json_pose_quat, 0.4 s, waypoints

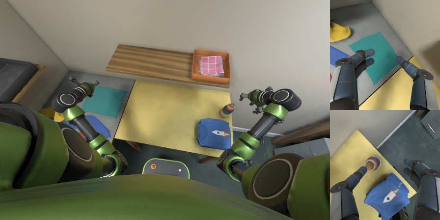R 526 -437 221, 24 -20 -95, -66 -75 0, 82, tips 0 -50 146, 12 49 147, -12 49 146. L 488 503 270, 59 40 -71, 70 -69 20, 47, tips 0 33 145, 12 -31 146, -12 -32 147. Base. Camera 96 8 869, 45 6 -89, 13 -99 0
{"right": {"position": [0.526, -0.437, 0.221], "rotation": [0.054, 0.924, -0.348, 0.148], "gripper": 0.082, "thumb": [0.000, -0.050, 0.146], "index": [0.012, 0.049, 0.147], "middle": [-0.012, 0.049, 0.146]}, "left": {"position": [0.488, 0.503, 0.270], "rotation": [0.060, -0.837, -0.392, -0.378], "gripper": 0.047, "thumb": [0.000, 0.033, 0.145], "index": [0.012, -0.031, 0.146], "middle": [-0.012, -0.032, 0.147]}, "base": [0.000, 0.000, 0.000]}

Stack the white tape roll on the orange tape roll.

{"right": {"position": [0.478, -0.486, 0.242], "rotation": [0.080, 0.914, -0.326, 0.228], "gripper": 0.092, "thumb": [0.000, -0.056, 0.146], "index": [0.012, 0.054, 0.147], "middle": [-0.012, 0.054, 0.146]}, "left": {"middle": [-0.012, -0.031, 0.147]}, "base": [0.000, 0.000, 0.001]}
